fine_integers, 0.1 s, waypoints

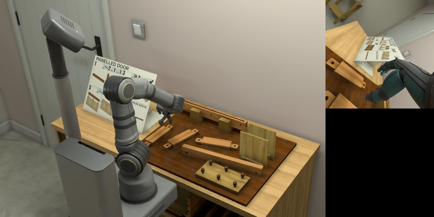R 417 132 151, 34 13 -93, 33 91 24, 59, tips 13 3 105, 20 75 105, 6 75 105. Base. Camera -887 -927 1269, 65 53 -54, 60 -80 -6
41712,13233,15054,5320,27581,2752,5944,1281,305,10461,2003,7508,10538,558,7511,10535,0,0,0

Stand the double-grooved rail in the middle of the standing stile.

44986,10001,11615,5099,30007,2089,5926,1297,341,10456,2000,7441,10537,551,7549,10532,0,-8,-3
